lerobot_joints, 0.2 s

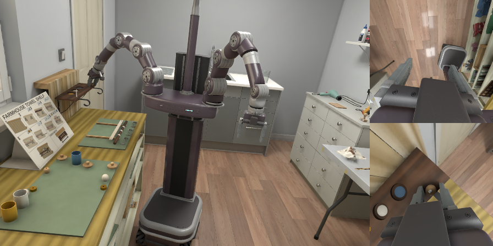R joints 112 37 25 70 0 17 0, -156 -736 230, -19 -47 -86, -93 37 0, 41. L joints 39 13 26 103 0 38 -39, 337 415 253, 0 0 -100, 0 -100 0, 94. Torso joints 767. Base. Camera 1524 352 739, -91 -20 -37, -25 96 10
{"right_j1.pos": 111.5, "right_j2.pos": 37.0, "right_j3.pos": 25.1, "right_j4.pos": 70.3, "right_j5.pos": -0.4, "right_j6.pos": 17.1, "right_j7.pos": 0.5, "right_grip.pos": 43, "left_j1.pos": 39.2, "left_j2.pos": 13.0, "left_j3.pos": 25.8, "left_j4.pos": 102.7, "left_j5.pos": -0.1, "left_j6.pos": 38.4, "left_j7.pos": -39.2, "left_grip.pos": 100, "t1.pos": 767.0, "forward.pos": 0.0, "left.pos": 0.0, "turn_left.pos": 0.0}

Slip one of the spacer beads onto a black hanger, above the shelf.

{"right_j1.pos": 111.4, "right_j2.pos": 36.8, "right_j3.pos": 24.9, "right_j4.pos": 70.3, "right_j5.pos": -0.7, "right_j6.pos": 17.5, "right_j7.pos": 0.9, "right_grip.pos": 43, "left_j1.pos": 39.2, "left_j2.pos": 13.1, "left_j3.pos": 25.8, "left_j4.pos": 102.7, "left_j5.pos": -0.1, "left_j6.pos": 38.4, "left_j7.pos": -39.2, "left_grip.pos": 100, "t1.pos": 767.0, "forward.pos": 0.0, "left.pos": 0.0, "turn_left.pos": 0.0}
